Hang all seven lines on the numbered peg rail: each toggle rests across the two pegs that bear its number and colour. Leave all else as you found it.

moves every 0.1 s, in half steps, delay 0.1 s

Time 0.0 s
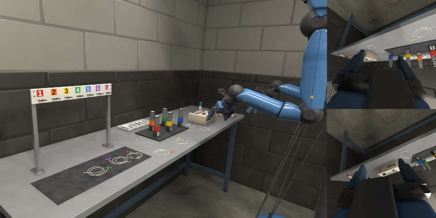C513 R654580611455583533425486435094e744540544 L580579554482576562403495478094e658547475

hold
R498496500495510503500 L500494502497508507500
R496490503488524509500 L499486504493520518500
R495484507479540517500 L497476507490536533500
R494478509468558523500 L498468509487552546500
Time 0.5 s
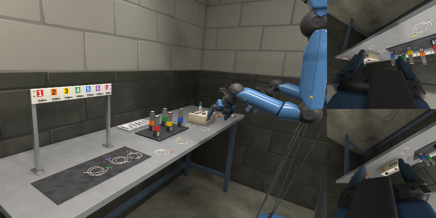C513 R653578611455583533419478446094e744540545 L580577554481576562402485489094e657547475

R492474512463570526500 L498462511482560553500
R492472512461574527500 L499462513479562557500
R492472512459576527500 L499460513478564560500
R490470512459578529500 L498460511475566558500
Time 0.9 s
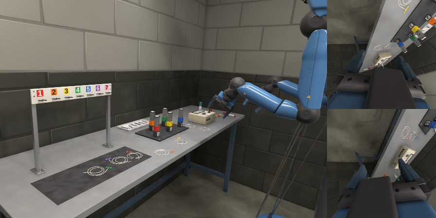C513 R652573613456584533412453503094e740542547 L580569557477576561422448535094e655547476

R492470512459578529500 L496460511475566558500
R492470512459578529500 L499460513475566558500
R492470512459578529500 L498462511473564559500
R492472512459578529500 L496462511471564559500
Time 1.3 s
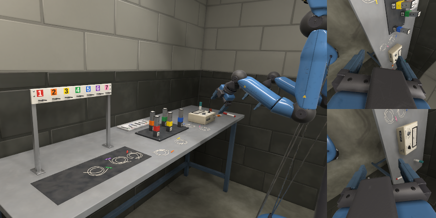C513 R650567616457584533439446557094e735544550 L579561559474576559470435570094e652547478

R492472510461578529500 L496462509471566557500
R492470510461578529500 L496462511471566557500
R492470512461578529500 L494460509469564558500
R492472512461578529500 L496460509469564556500
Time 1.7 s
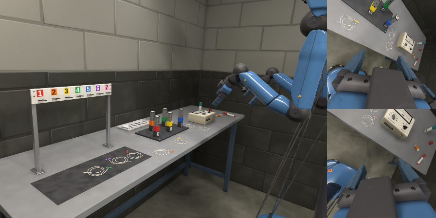C513 R648560618458584533504465594094e730546554 L578552561468575557543457580094e649548481

R490470510461576529500 L496458511470560551500
R492470510463572528500 L496456511473550547500
R492468512473552520500 L496454511480532533500
R492464512489524508500 L496456509
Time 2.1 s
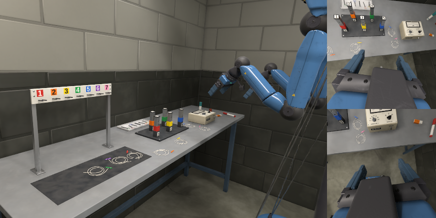C513 R646553621458585533559497581094e724547558 L577542564463574555581497559094e644547485

R494470509 L497468507
R496486503 L499484504
hold
hold
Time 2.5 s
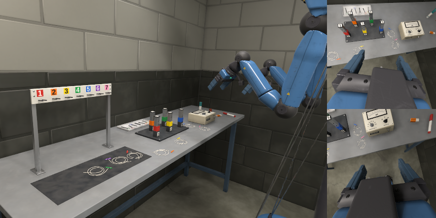C513 R645549623459585534563500577094e719547562 L577537565462575555582500557094e640546490

hold
B501502501
B504507503
R498500500 B508515505
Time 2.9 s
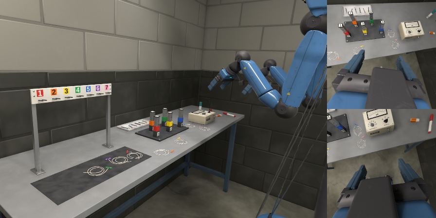C513 R645549622458585534563500578094e718547562 L577537564462575555582500557094e640546489

B512522507
R491498496500500498500 B515529510
B518536513
R495500497 B521542515
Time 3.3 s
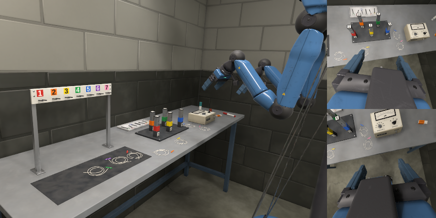C513 R631548616458585532561500579094e708547559 L564537556460575554580500559094e631546484

B524547516
B527551518
B528555519
B529558520
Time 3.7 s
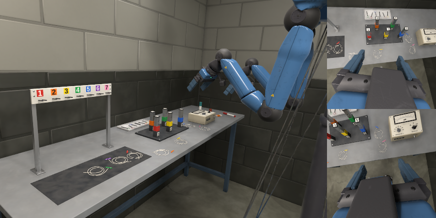C513 R604549601456585530557500582094e685547549 L541537538458575552577500563094e612546470

B531560521
L499500496 B532561522
B531562522
B531562522
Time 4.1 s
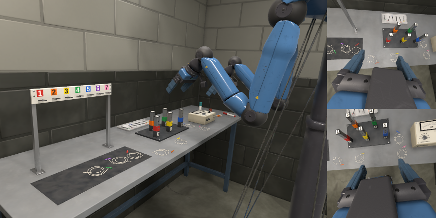C513 R571549582455585527551500586094e656547535 L512537515455575549573500568094e588546452

B530560521
B529557520
B528554519
B526550518
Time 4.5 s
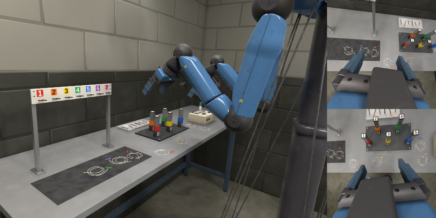C513 R540549560453585524545500589094e628547519 L486537489452575546568500573094e566546431

B523546516
B521540514
B518534512
B514527510
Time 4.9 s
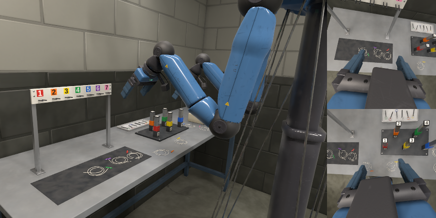C513 R518549543452585522541500591094e607547505 L467537469450575544565499576094e549546415

B511521507
B507513505
B503506502
hold
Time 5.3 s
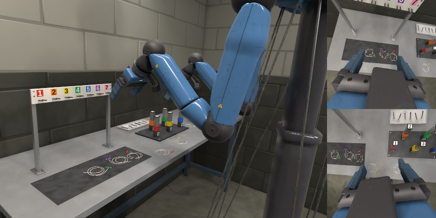C513 R510549535452585521539499592094e597547498 L460537461449575543563499577094e542546406

hold
hold
hold
hold
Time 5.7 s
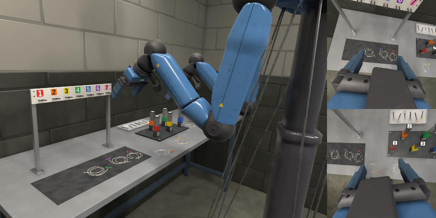C513 R511549536451585521539500592094e597547498 L461537462449575542563500577094e542546406

hold
hold
hold
hold
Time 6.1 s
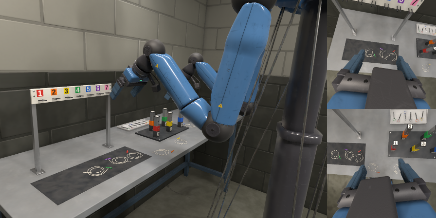C513 R510549535452585521539500592094e597547498 L460537461449575543563500577094e542546406

hold
R500504500 L500504500
R500514498e500516500 L500516498e500516500
R500528498e498532500 L500528498e498530500
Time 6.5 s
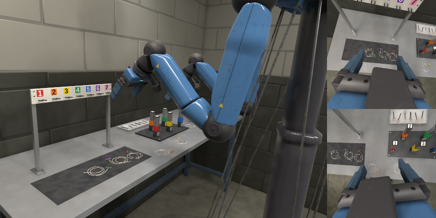C513 R510549536451585521539500592094e597547498 L460538461449574542563500577094e542547406

R500538500e500540500 L500538500e498540500
R500546502e505540497 L500546502e504540497
R500552502e507540496 L500550502e507542496
R500544500e504540499 L500544500e504540497
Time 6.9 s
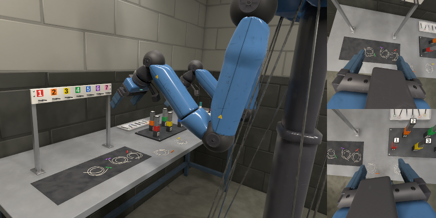C513 R510559536452585521539500592094e598555498 L460547461449575542563500577094e542554406

R500538498e500540500 L502540498e502540500
R500538498e500540500 L502540498e500540500
R500540500e500540500 L500540500e500540500
R500538500e498540500 L500536500e498540500
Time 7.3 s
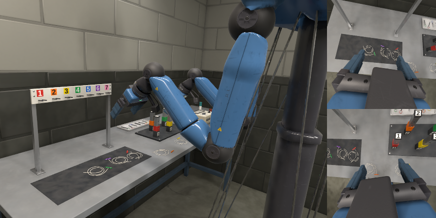C513 R510568535451585521539500592094e598564497 L460556461449575542563500577094e543563405

R500538500e498540500 L500536500e498540500
R500540500e500540500 L500540500e500540500
R502538500e500540500 L500540500e500540500
R502538500e500540500 L500538500e498540500
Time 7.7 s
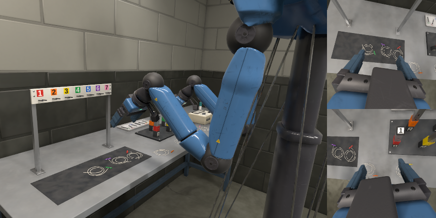C513 R510577535451585521539500592094e598573497 L460565461449575542563500577094e543572405

R500538500e498540500 L500538500e498540500
R500540500e498540500 L500540500e500540500
R500536500e496540501 L500536500e496540503
R500524500e491538504 L500526500e491536506
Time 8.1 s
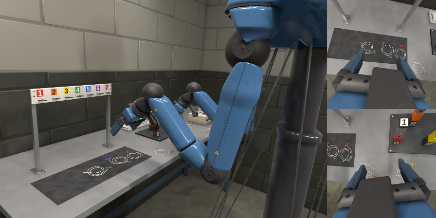C513 R510586535452585521539500592094e598582497 L460574461449575542563500577094e543581406

R500510500e493522504 Le493520504
hold
hold
L502502500
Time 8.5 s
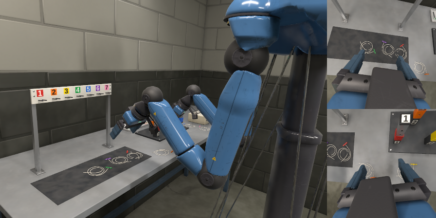C513 R510588536451585521539500592094e597587498 L460576461449575543563500577094e541586406

hold
L500502500500500500460
L493508508500500500460
L483516518498502498460
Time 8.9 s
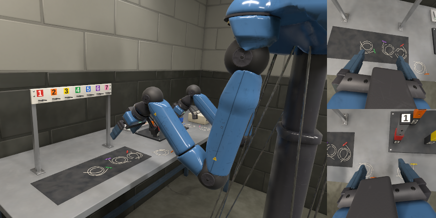C513 R510588535451585521539500592094e597587498 L460577461449575542563500577094e542586406

L471528528495506495500
L461540539492510489500
L456550546489514488460
L455554548487516486500
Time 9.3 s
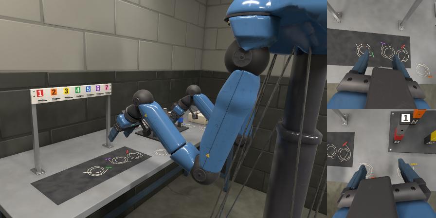C513 R510588535451585521539500592094e597587498 L455582467454578542567500575068e536585410

L456554546487516486500
L460554543487516488500
L467552536490512492500
L475546528495508495500
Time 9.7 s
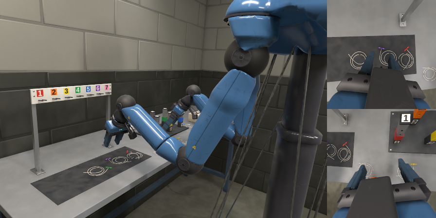C513 R510588535451585521539500592094e597587498 L444596479468587538576500565043e525580417

L483534518498504498500
L491522508
L498510502
L500502500500500500500
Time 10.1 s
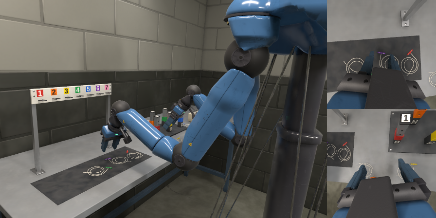C513 R510588535451585521539500592094e597587498 L441603482470588537578500563043e521578420

hold
hold
L496512509
L489526517
L488540519
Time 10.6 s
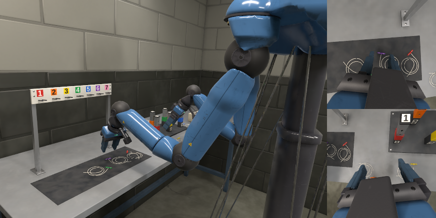C513 R510588535451585521539500592094e597587498 L440604483470588537578500563043e521578420

L489548517
L494542511
L497530507
L500518502
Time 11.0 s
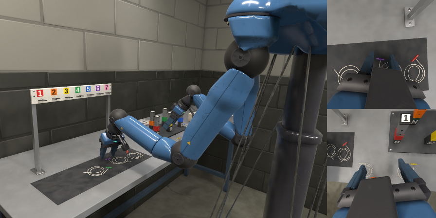C513 R510588536451585521539500592094e597587498 L438613487470588537578500563043e520578421

L500510500
L500504500
hold
hold
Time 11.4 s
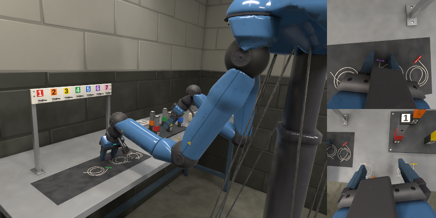C513 R510588535451585521539500592094e597587498 L438616487470588537578500563043e521578421

L500502500500500500481
hold
hold
hold
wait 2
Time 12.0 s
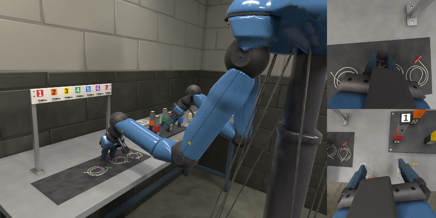C513 R510588535451585521539500592094e597587498 L438616487470588537578500563029e521578421

hold
L500502500500500500494
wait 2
L500480500500498502500
L498456502503494504500
L499428504505492505500
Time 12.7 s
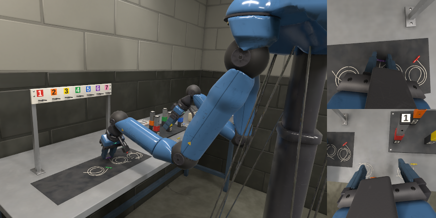C513 R510588535451585521539500592094e597587498 L438613487469587537577501564029e521578421

L500410508508490507500
L500398510510486508500
L499394513510486508500
L497394515510488510500
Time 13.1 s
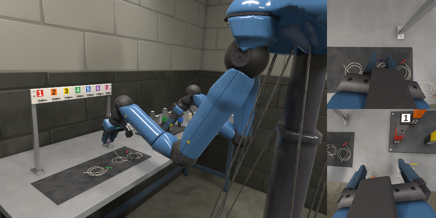C513 R510588535451585521539500592094e597587498 L438593489461583539571500571029e520577423

L497394515511488512500
L497392515513488514500
L497392517513490516500
L495392517514492518500
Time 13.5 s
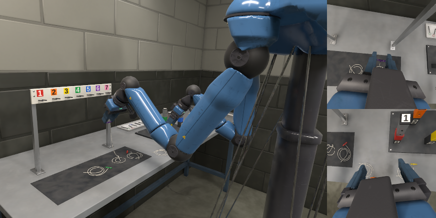C513 R510588535451585521539500592094e597587498 L437569492450575542564500577029e517574428

L492394520514492519500
L484398524514494519500
L479408527512494518500
L478430523509496514500
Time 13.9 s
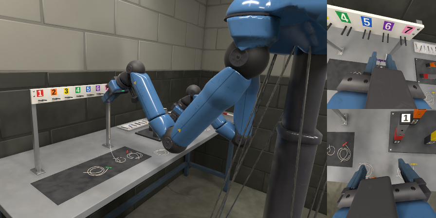C513 R510588535451585521539500592094e597587498 L435546497437563547560500580029e513570434

L481454518506498511500
L488478511
L496492503502500502500
hold
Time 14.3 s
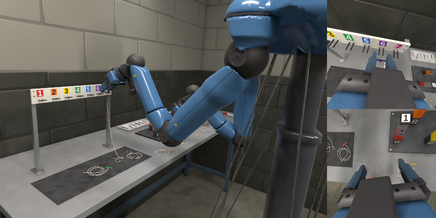C513 R510588536451585521539500592094e597587498 L431538500433557548558501581029e510565438

hold
hold
hold
hold
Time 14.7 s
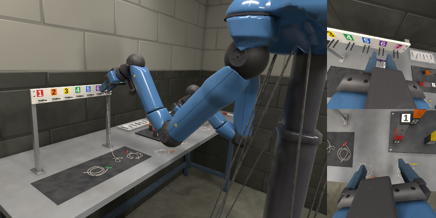C513 R510588535451585521539500592094e597587498 L432538500433556548559500581029e510566438

hold
hold
hold
hold
